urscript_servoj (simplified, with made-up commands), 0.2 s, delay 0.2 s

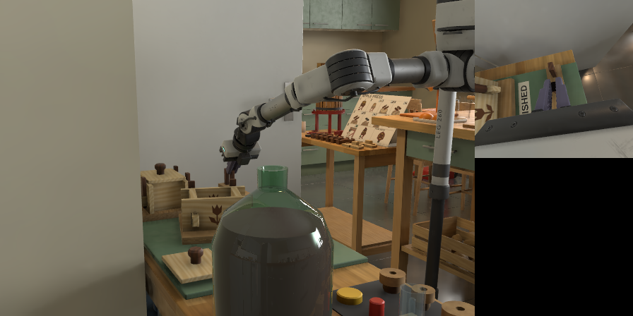R joints -6 92 112 91 76 26 16, 670 -472 107, -2 -67 -74, -100 2 0, 9. Torso joints 648. Base. Camera 1323 931 432, -43 -89 -18, -90 43 -1
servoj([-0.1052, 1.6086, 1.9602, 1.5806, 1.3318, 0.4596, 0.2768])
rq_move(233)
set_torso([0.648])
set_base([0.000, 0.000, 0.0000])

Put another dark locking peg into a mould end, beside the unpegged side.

servoj([-0.1294, 1.7155, 1.9503, 1.6502, 1.3415, 0.4532, 0.1429])
rq_move(255)
set_base([0.000, 0.000, -0.0001])
